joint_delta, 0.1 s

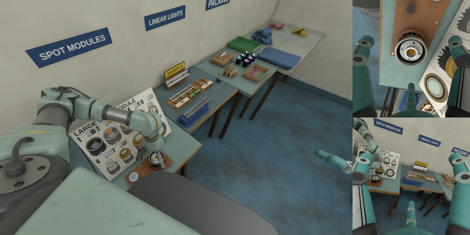R joints 16 29 32 132 -105 102 -130, 386 -219 485, 43 90 -8, 87 -44 -22, 142, tips 0 -82 147, 71 41 147, -71 41 147. L joints 59 56 -95 124 84 -90 35, 340 258 108, 0 0 -100, -43 90 0, 142, tips 0 81 147, 70 -40 147, -70 -40 147. Torso joints 486. Base. Head 25 50. Camera 95 33 757, 58 27 -77, 42 -91 0

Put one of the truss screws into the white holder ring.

L499501500503499500512500t500499500i500500500m500500500 B500500500
